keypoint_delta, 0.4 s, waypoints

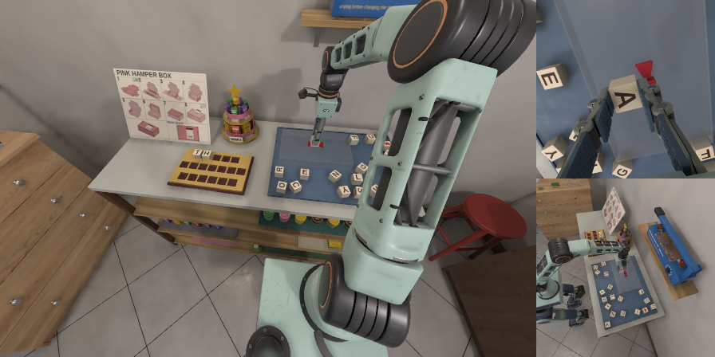R 195 490 567, 0 100 0, 12 0 99, 33. Base. Camera 1431, 0 81 59, 100 0 0

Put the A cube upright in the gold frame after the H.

R355501491500499507500499497 B500500500
